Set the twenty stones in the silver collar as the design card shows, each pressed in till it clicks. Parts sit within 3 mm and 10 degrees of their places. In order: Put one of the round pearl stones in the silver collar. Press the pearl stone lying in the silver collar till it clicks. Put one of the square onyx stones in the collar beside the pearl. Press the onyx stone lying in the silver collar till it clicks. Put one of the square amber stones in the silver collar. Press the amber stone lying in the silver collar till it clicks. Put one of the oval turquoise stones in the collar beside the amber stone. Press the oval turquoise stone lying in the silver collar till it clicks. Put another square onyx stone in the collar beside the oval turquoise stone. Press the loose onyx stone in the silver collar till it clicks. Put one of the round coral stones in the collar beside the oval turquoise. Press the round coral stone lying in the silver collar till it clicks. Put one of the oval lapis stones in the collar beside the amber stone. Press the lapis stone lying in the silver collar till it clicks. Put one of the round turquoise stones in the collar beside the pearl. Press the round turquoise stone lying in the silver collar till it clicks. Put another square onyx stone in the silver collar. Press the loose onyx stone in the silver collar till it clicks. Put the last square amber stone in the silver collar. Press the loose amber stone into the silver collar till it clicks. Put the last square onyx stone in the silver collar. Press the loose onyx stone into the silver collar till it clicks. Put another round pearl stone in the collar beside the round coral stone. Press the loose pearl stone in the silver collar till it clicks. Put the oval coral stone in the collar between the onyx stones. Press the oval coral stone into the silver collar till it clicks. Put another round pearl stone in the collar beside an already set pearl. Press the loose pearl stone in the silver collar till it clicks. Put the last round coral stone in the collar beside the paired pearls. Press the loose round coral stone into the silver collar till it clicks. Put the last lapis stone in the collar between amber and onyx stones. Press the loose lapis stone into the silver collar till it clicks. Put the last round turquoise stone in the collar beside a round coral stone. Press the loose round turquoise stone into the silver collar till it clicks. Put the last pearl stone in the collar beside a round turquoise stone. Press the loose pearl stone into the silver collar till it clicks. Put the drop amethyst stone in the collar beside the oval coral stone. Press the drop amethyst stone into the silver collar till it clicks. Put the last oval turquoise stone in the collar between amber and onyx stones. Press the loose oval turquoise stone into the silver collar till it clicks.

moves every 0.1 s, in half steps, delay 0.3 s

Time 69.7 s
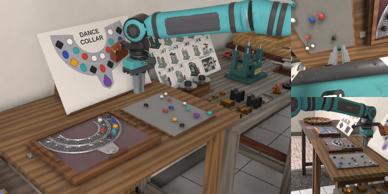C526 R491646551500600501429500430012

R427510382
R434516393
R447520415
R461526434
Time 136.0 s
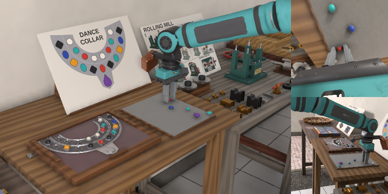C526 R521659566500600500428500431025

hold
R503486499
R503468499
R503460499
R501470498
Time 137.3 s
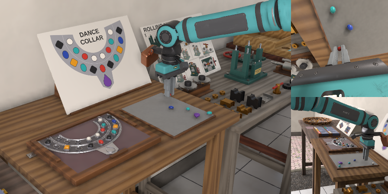C526 R520654565500600500428500431012

R394472382
R392480379
R392484379
R392488379
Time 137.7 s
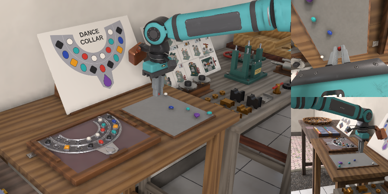C526 R507647551500600501428501431012

R392492379
R392496379
R392500379
R394504380
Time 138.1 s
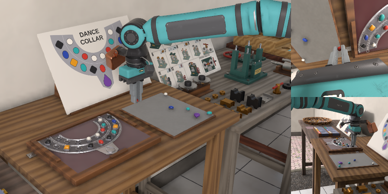C526 R491645533500600501428501431012

R395508381
R400512388
R411516398
R427520417
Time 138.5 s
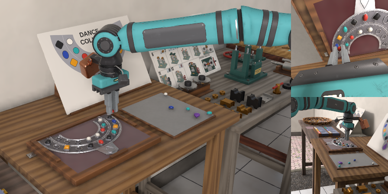C526 R470645510500600501428501431012

R443524438
R465526460
R479528476
R493526489
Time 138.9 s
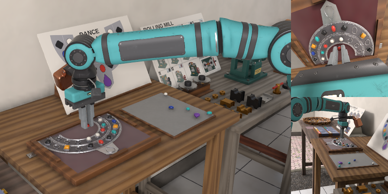C526 R454648492500600501428501431012

R498522496
R502516501
R502510501
R502506501
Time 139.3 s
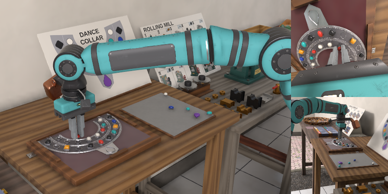C526 R448653486500600500428500431012

hold
hold
R502498501500500500510
R502498501500500500507
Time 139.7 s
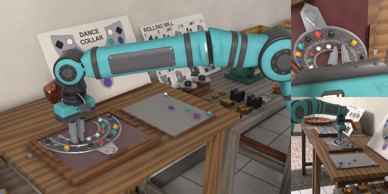C526 R448655486500600500428500431012

hold
hold
R503494499
R503482499
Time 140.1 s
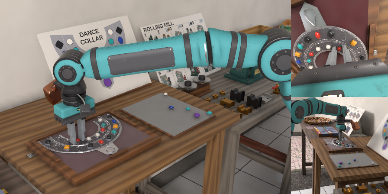C526 R448656486500600500428501431019

R503470499
R503472499
R503482499
hold
hold
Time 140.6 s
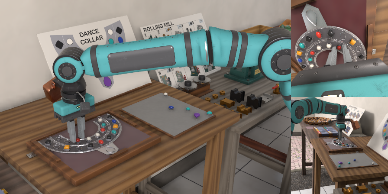C526 R448654486500600500428500431019

R502496501499500502481
hold
hold
hold
hold
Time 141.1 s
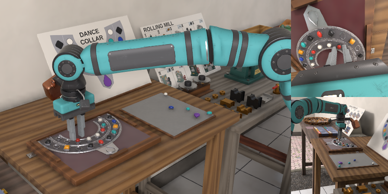C526 R448652486500600500428500431013

R503506502
R503518502
R502524501
R503522499
R503520499
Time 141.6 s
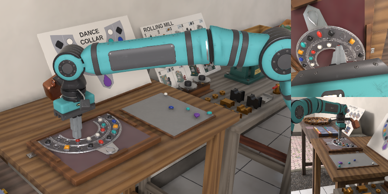C526 R448652486500600500428500431000

hold
hold
R502496501
R505476503499500497524
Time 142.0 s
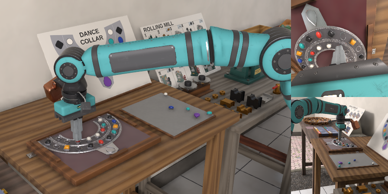C526 R448654486499600500428499431000

R521462516498496499500
R543456534500488500500
R572460559500480500500
R592470578500476500500
R605476590500472500500
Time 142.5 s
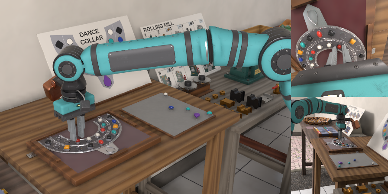C526 R449652486500600500428500430024

R612480594500472500500
R614488595500470500500
R613492597500470500500
R613496597500470500500
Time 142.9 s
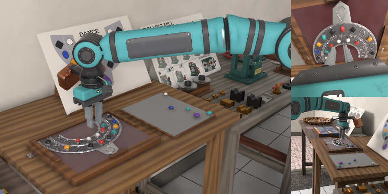C526 R462647498500600500438500422024

R613498597502472501500
R613502597502472501500
R613506597501470498500
R613510597501470498500
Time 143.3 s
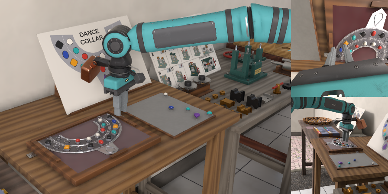C526 R481645514500600499453499412024

R612516594501470498500
R608522589500472500500
R599526584500474500500
R580532569500478500500
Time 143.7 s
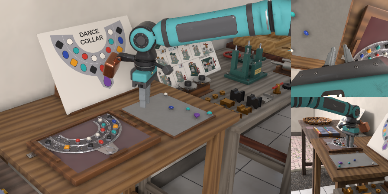C526 R500647531500600500469500405024

R561532551503482499500
R535522527
R518510513
hold
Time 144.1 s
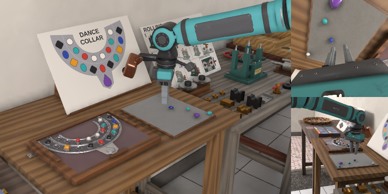C526 R517651546500600499484499401024

R503498499500500500500
hold
hold
R500510500
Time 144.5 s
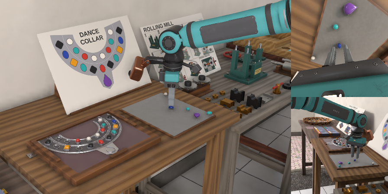C526 R522654549500600500489500401024

R500524500
R500528500
R501522498
hold
hold
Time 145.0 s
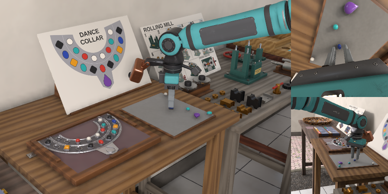C526 R521657549500600500489500401024

hold
R502498501500500500476
hold
hold
R501498498
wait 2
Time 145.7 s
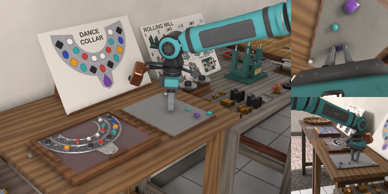C526 R521659549500600500489500401024

R501494498
R503478499
R503462499
R503464499
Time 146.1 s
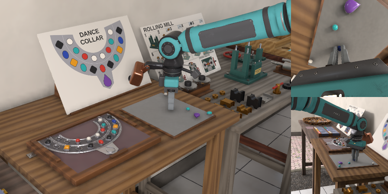C526 R521659549500600500489500401011

hold
hold
hold
hold
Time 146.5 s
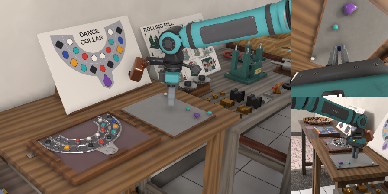C526 R522655549500600500489500401011

R483484486500506500500
R461470468500510500500
R431462443500518500500
R409462425500522500500
R394468412500524500500
